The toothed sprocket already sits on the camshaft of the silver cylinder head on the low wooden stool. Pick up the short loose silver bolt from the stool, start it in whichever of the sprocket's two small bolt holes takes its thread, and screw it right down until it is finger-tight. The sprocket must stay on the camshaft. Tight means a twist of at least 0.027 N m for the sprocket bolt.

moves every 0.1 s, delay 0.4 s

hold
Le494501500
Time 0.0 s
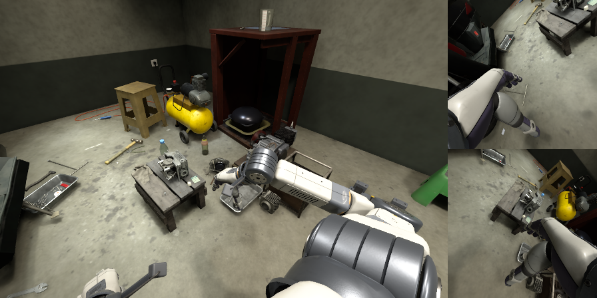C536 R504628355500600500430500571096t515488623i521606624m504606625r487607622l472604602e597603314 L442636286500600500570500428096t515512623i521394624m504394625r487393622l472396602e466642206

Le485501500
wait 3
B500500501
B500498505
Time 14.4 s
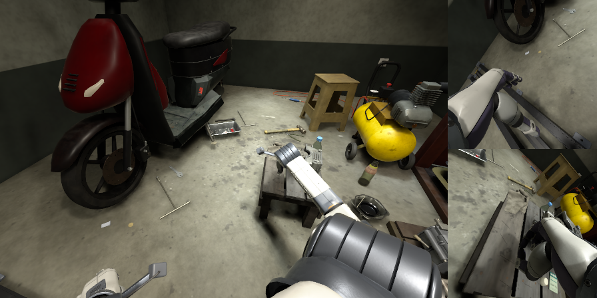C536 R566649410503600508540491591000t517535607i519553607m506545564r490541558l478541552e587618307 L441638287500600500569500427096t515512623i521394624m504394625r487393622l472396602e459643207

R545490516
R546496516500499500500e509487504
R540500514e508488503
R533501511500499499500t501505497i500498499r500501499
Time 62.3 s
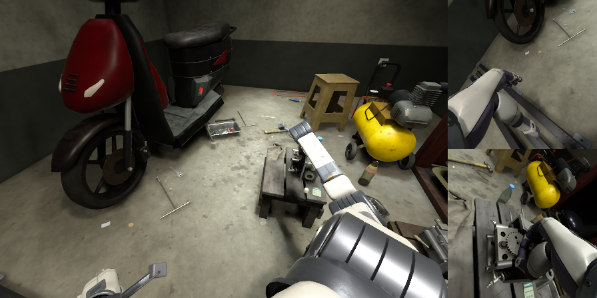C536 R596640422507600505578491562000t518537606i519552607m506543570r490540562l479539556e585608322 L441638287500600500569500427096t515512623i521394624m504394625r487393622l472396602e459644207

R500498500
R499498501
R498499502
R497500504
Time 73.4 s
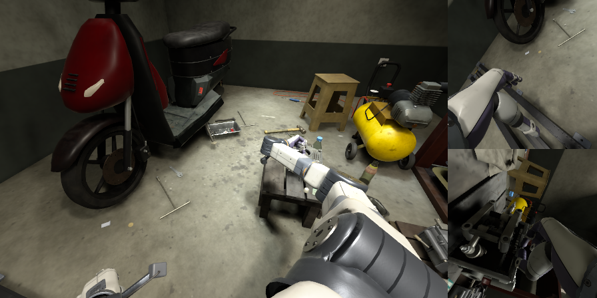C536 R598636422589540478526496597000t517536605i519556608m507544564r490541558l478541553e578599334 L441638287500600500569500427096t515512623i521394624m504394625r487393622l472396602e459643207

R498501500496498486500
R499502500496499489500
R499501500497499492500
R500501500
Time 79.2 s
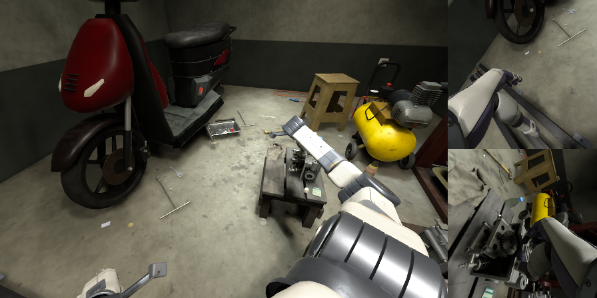C536 R597633422539591488545492589006t517532607i518562608m507543574r490540566l479539559e590597326 L441638287500600500569500427096t515512623i521394624m504394625r487393622l472396602e459643207

R501500499507502510500
R501499499505502508500
R500500500
R500500501501501501500
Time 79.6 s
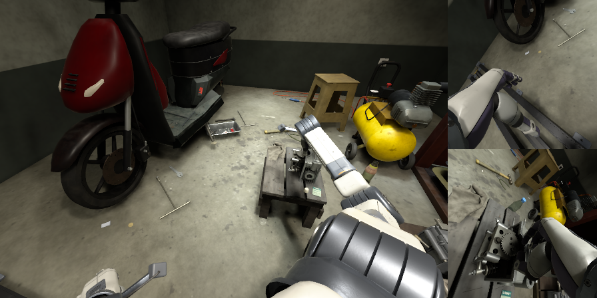C536 R597634422518598498553491584006t517532607i518562608m507543574r490540566l479539559e591603320 L441638287500600500569500427096t515512623i521394624m504394625r487393622l472396602e459643207

hold
hold
hold
R498503501t500498500i499502500
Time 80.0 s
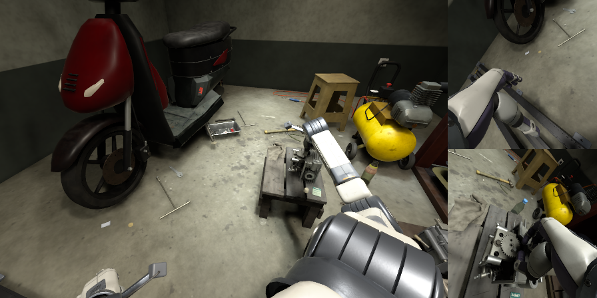C536 R597633422505600507557491582006t517532607i518562608m507543574r490540566l479539559e591607318 L441638287500600500569500427096t515512623i521394624m504394625r487393622l472396602e459643207

R496507503500501500500
R497511503t500498500i500502500
R499513502500502500500
R500511500500502500500
R500507500
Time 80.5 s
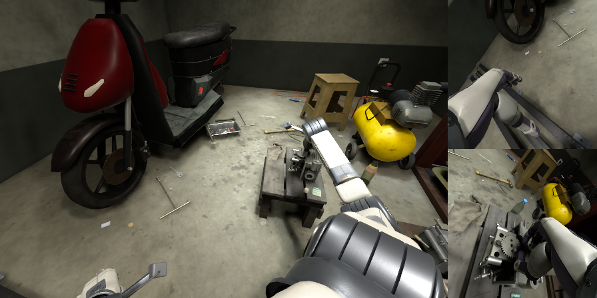C536 R596634422506600507557491582006t517531607i518563608m507543574r490540566l479539559e590607318 L441638287500600500569500427096t515512623i521394624m504394625r487393622l472396602e459643207

hold
hold
hold
Rt500505500i500495500
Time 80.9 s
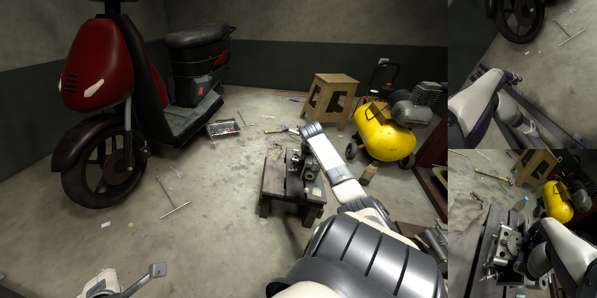C536 R596638423506600507559491580009t517530607i518564608m507543574r490540566l479539559e589608318 L441638287500600500569500427096t515512623i521394624m504394625r487393622l472396602e459643207

hold
Ri500495500
Ri500495500
Rt500501500i501495500
Rt500501500i501495500
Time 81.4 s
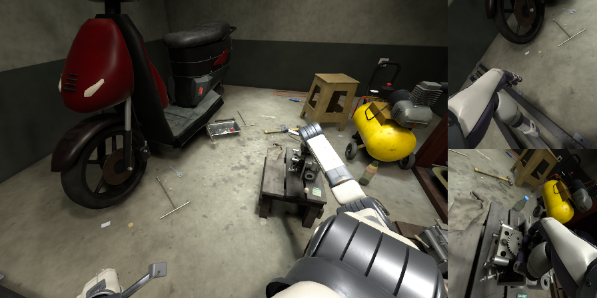C536 R596639423506600507559491580008t517531607i518564608m507543574r490540566l479539559e589608318 L441638287500600500569500427096t515512623i521394624m504394625r487393622l472396602e459643207

Rt500499499i500499499
Rt501502498i500498498m500500499r500500499l500500499
Ri500498498m500500497r500500497l501500497
Rt501504498i501497498
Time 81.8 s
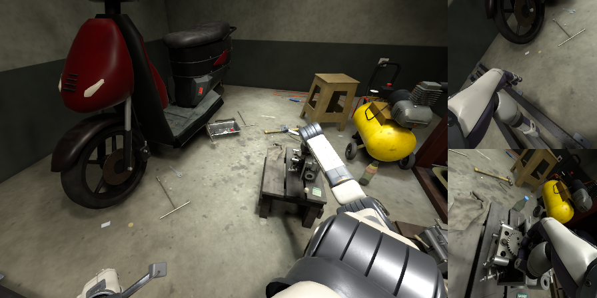C536 R596639423506600507559491580001t517535607i518557608m507543574r490540566l479539559e589608318 L441638287500600500569500427096t515512623i521394624m504394625r487393622l472396602e459643207

Rm500500497r500500497l501501497
Ri500496499m500500497r500500497l500500498
Rt500503499m500500497l500500498
Rm500500497r500500497l500500498
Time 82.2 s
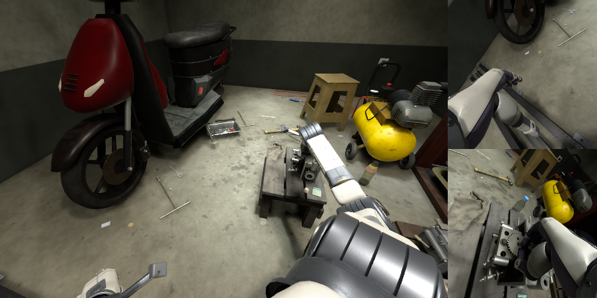C536 R596639423506600507559491580000t518535606i519556607m507544573r490540565l479539558e589608318 L441638287500600500569500427096t515512623i521394624m504394625r487393622l472396602e459643207

Rm500500497l500501498
R499500500500501500500
R499500500500505500500i501497498m500501498r500501499l500501499
R499500500500511500500
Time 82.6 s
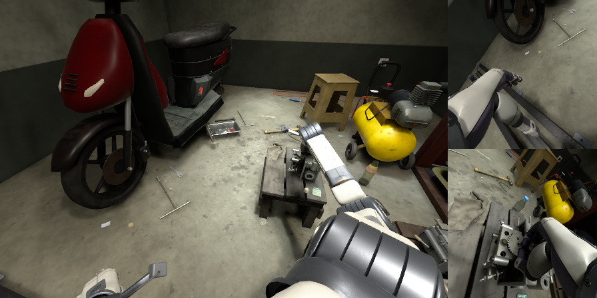C536 R596639423506600507559491580000t518535606i519555608m507544569r490540561l479540555e589608318 L441638287500600500569500427096t515512623i521394624m504394625r487393622l472396602e459643207

R499500500500516500500e492498510
R500500500500519500500m500500499r500501499
R501500499500519500500
R500500499500519500500
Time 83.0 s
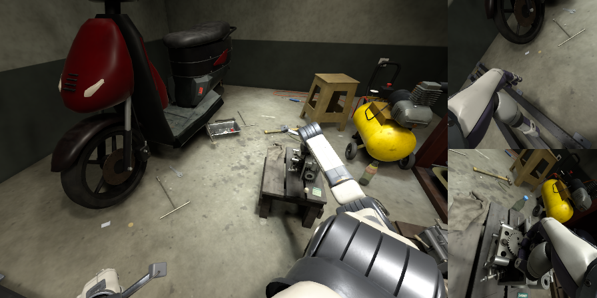C536 R595639423506600507561491579000t518535606i519555608m507544566r490540559l478541553e588608319 L441638287500600500569500427096t515512623i521394624m504394625r487393622l472396602e459643207

R500501499500519500500r500501499
R500500500500519500500
R500500500500519500500
R500500500499519500500
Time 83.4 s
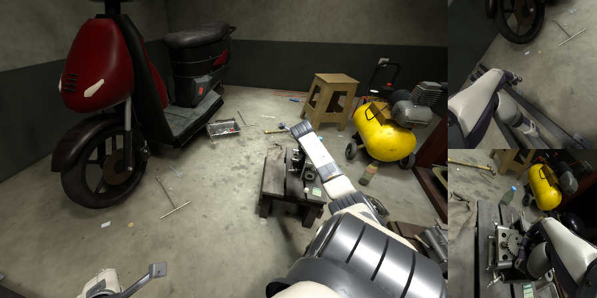C536 R595639423507600506576491564000t517535606i519555607m507545565r490541558l478541553e584608323 L441638287500600500569500427096t515512623i521394624m504394625r487393622l472396602e459643207

R500500500499519500500
R500500500500518500500
R500500500500518500500
R500501500500519500500
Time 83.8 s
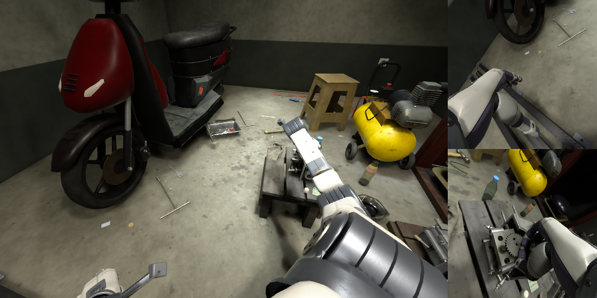C536 R595639422508600504592491539000t517535606i519555607m507544564r490542557l478541553e578607329 L441638287500600500569500427096t515512623i521394624m504394625r487393622l472396602e459643207

R500501500500515500500
R500501500500508500500
hold
hold
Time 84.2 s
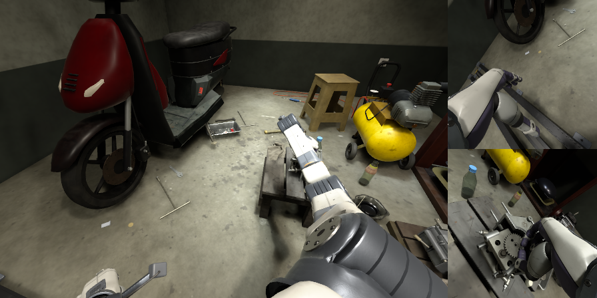C536 R595639422509600501599491514000t517535606i519555607m507544564r490542557l478541553e571604335 L441638287500600500569500427096t515512623i521394624m504394625r487393622l472396602e459643207

R500501500502499501500t501503499i500498500
R500501500504497502500t500501500i500499500
R501501501503484501500t500499500i500501500
R501501501500469500500t500496500i500503499e531512475
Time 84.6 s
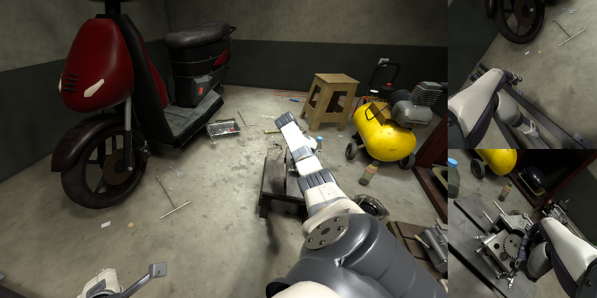C536 R595639422509600500600491499000t517535606i519555607m507544564r490542557l478541553e567602339 L441638287500600500569500427096t515512623i521394624m504394625r487393622l472396602e459643207

R501501501498459498500
R501500501497456498500i500502500
R500500501497456498500t500501500i499503501m500499503r500500502l500500502
R500499502497456498500i499503501m500500506
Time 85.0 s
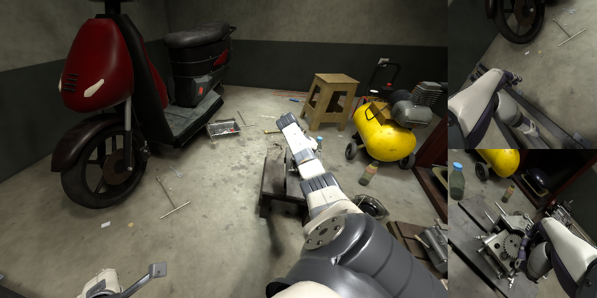C536 R595639422508600504600492502000t517534606i519555608m507544564r490542557l478541553e570605335 L441638287500600500569500427096t515512623i521394624m504394625r487393622l472396602e459643207

R500500502497457498500m499500506r500498506l501498503
R501499501498461498500t501501500m499500506r500499505l501498503e523492483
R501500500499476499500i500501500m500499504r500500504l500500503
R500500500m500500502r500500502l500500503
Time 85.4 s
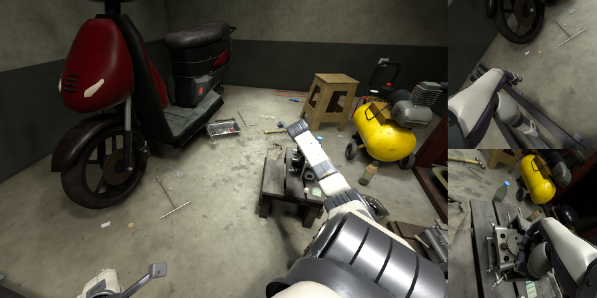C536 R595640423507600505579491561005t517531606i519558607m507544565r490542558l478541553e584608323 L441638287500600500569500427096t515512623i521394624m504394625r487393622l472396602e459644207

Rm500500502r500500502
R500500500500500500500
Rm500500501r500500501l500500501
hold
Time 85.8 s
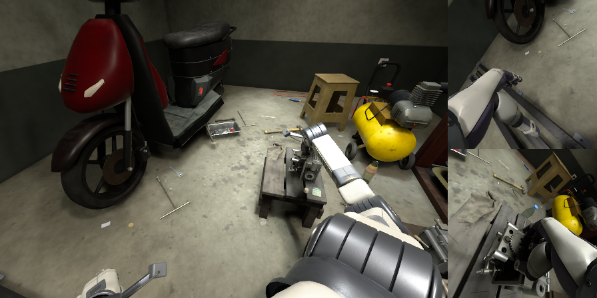C536 R595639423508600505539492592005t517532606i518561608m506543573r490541564l479539557e593605316 L441638287500600500569500427096t515512623i521394624m504394625r487393622l472396602e459644207

Rt500505500i500495500
hold
Ri501495500
Rt500498500i501495500
Rt500498499i500499499
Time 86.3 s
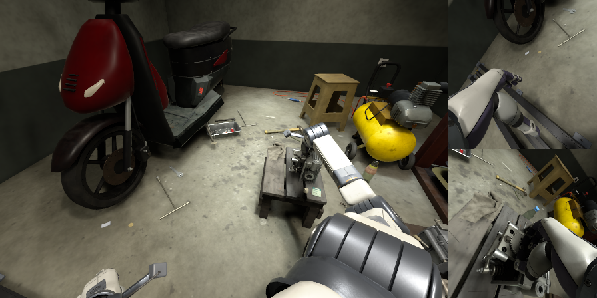C536 R595639423508600505537492592004t518533606i518561608m506543574r490541566l478539559e593605316 L441638287500600500569500427096t515512623i521394624m504394625r487393622l472396602e459644207

Rt500502498i500498498m500500499r500500499l501500499
R500501500t500505497i500497497m500500497r500500497l501500497
Rt500502499i500498499
R500500500500510501500t500502499i500497499m500500497r500500497
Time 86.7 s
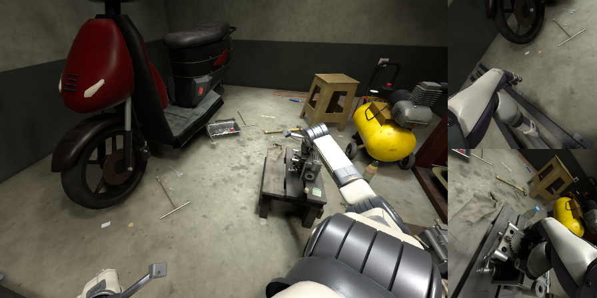C536 R595639423508600505537492592001t518534607i519556609m506543574r490541566l478539559e593606316 L441638287500600500569500427096t515512623i521394624m504394625r487393622l472396602e459644207

R500500499502529502500m500500497r500500497l500500498
R500501499503546503500m500500497
R499501498504554503500m500500497r499501498l500501498
R499500498504556503500t501503499i501497499m500500497r499501498
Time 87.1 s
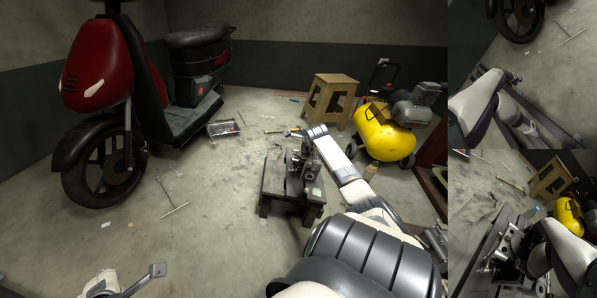C536 R595640423508600505538492592000t517535606i519556607m506543572r490541563l479539557e593606316 L441638287500600500569500427096t515512623i521394624m504394625r487393622l472396602e459644207

R499500499503555502500t501504498i501496498l500501498
R499500499502542501500t501505498m500500497r500501498l500501498
R499499499501522500500i501496498r500501498l500501498
Rt501506497i501495497m500501498r500501498l500501498
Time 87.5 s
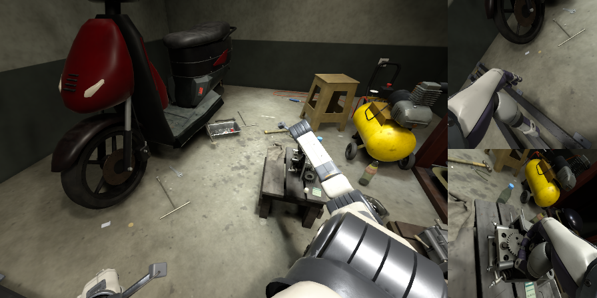C536 R595640423506600505585492552000t517535606i519555607m507544568r490541560l479540555e584608323 L441638287500600500569500427096t515512623i521394624m504394625r487393622l472396602e459644207

R500500500t501505498i500496498m500501498r500501498
Rt501503499i500498499m500501499
R500500501499496500500t500502499i500499499r500501500
R501500501498480499500t500501500i501499500m500500501r500500501
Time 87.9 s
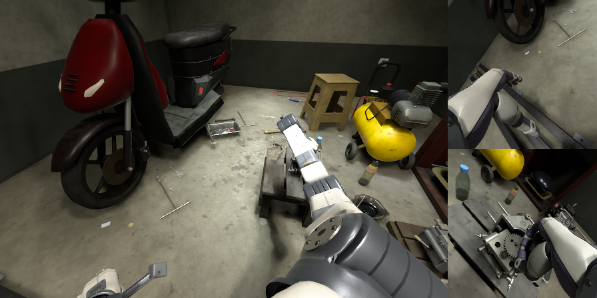C536 R595640422507600505600493506000t517535606i519555607m507544565r490542558l478542552e571605335 L441638287500600500569500427096t515512623i521394624m504394625r487393622l472396602e459644207

R501500501497461498500t500499500i501501500e536508472
R501500501497449498500t500497500i500503500
R501500502496445498500t500496500
R501500502496445498500t500497500
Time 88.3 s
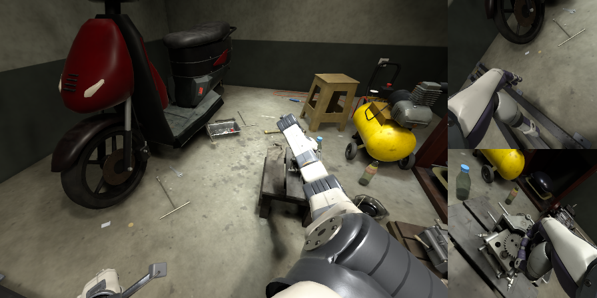C536 R595640422507600505599492508000t518535606i519555607m507545563r490543556l478542551e571605335 L441638287500600500569500427096t515512623i521394624m504394625r487393622l472396602e459644207

R500499501497450498500t500501500i499503500m500499504r500500502l500500502
R500498501499469499500m500499507r500498506l501498505
R500499501500487499500m500499507l500499503
R500500501501497500500m500500505r500500503l501498505
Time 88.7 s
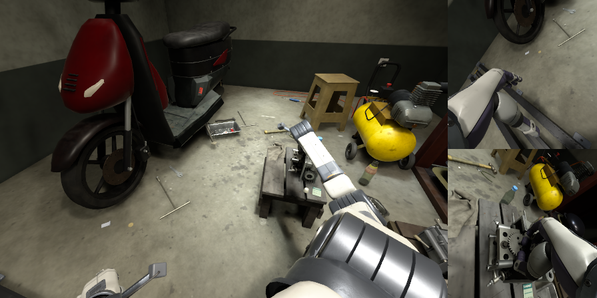C536 R595640423507600504569492572005t517531606i519558607m507545564r490543557l478542551e585607323 L441638287500600500569500427096t515512623i521394624m504394625r487393622l472396602e459644207

Rm500500503r500500502
Rr500500502
hold
Rt500505500i500495500m500500501r500499502l500500501
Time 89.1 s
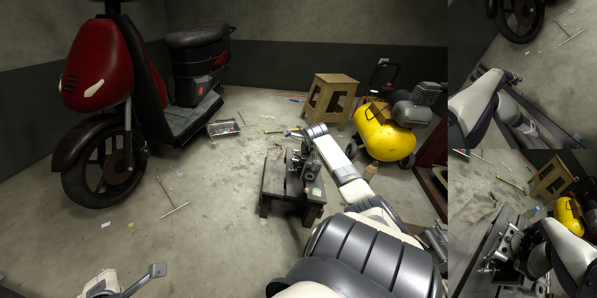C536 R595639423508600505537493592004t517533606i518561607m507543571r490541563l478541555e592606317 L441638287500600500569500427096t515512623i521394624m504394625r487393622l472396602e459644207

Rl500500501
Rt500499500i500495500
R501500500i500495500
Rt500501498i500499499
Rt501505498i501497498m500500498r500500498l500500498
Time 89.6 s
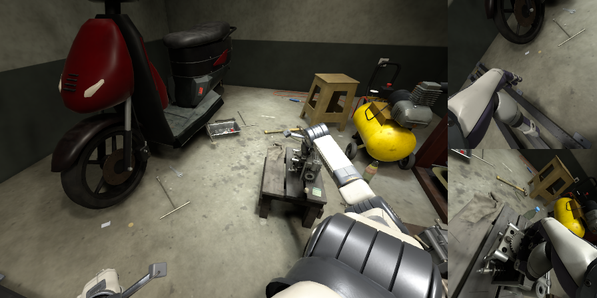C536 R595640423507600506537492593003t517533606i518560608m507543573r490541565l479539559e592606316 L441638287500600500569500427096t515512623i521394624m504394625r487393622l472396602e459644207

Rt501504499i501498498m500500497r500500497l501500497
Rm500500497r500500497
R500500500500511501500i500498499m500500497r500500497l501500498e497499504
R500501499501530502500m500500497l500501498
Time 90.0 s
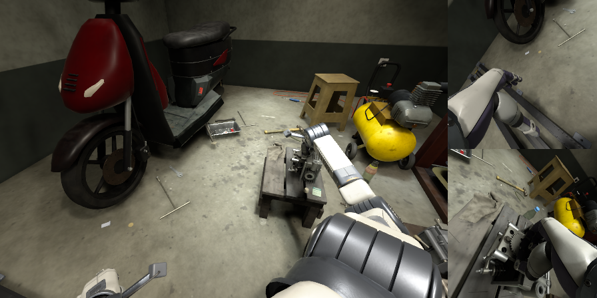C536 R595639423507600506537492593001t517533607i519555608m507543574r490540566l479539559e592606316 L441638287500600500569500427096t515512623i521394624m504394625r487393622l472396602e459644207

R499500498503546502500m500500497r500501498
R499501498504553502500i500497499r500501498l500501498
R499500499504555502500t500504498m500501498r500501498
R499500499503554503500i501496498m500500497r500501497l500501498
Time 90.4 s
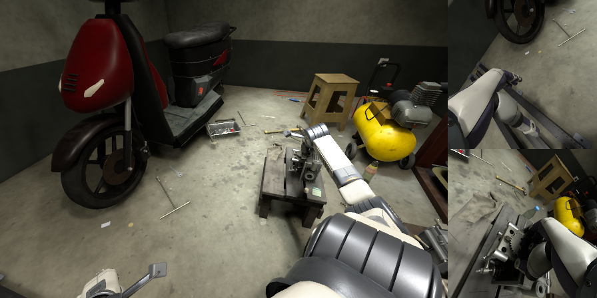C536 R595640423507600505541492591000t518534606i519555607m507543570r490540563l479539556e592606317 L441638287500600500569500427096t515512623i521394624m504394625r487393622l472396602e459643207

R499499499502542502500t500505497m500500497l500501498
R499498499501522500500t501506497i501496498m500500497r499501498
Rm500501498r499501498l500501498
R500498500500501500500t501507497i501495498
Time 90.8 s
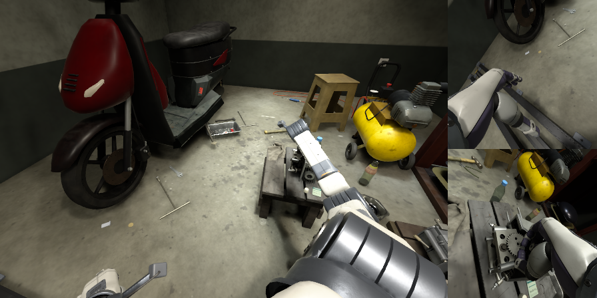C536 R595640423507600505590492543000t518534606i519555607m507544567r490541560l479541554e580607327 L441638287500600500569500427096t515512623i521394624m504394625r487393622l472396602e459644207

Rm500501499r500501499
Rr500501499
hold
Rt500505498i500496498
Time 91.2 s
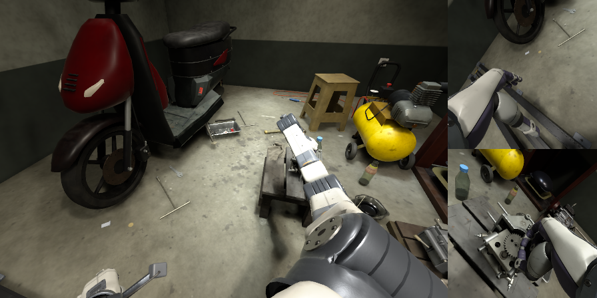C536 R595640422507600505599492507000t517535606i519554607m507544564r490542557l478542552e571605335 L441638287500600500569500427096t515512623i521394624m504394625r487393622l472396602e459643207

R500500501t500502499i500498499
R500501501500497500500t500499500i500501500
R500501501499480499500t500497500i500503500
R501501501497461498500t500496500i500504500e536508472
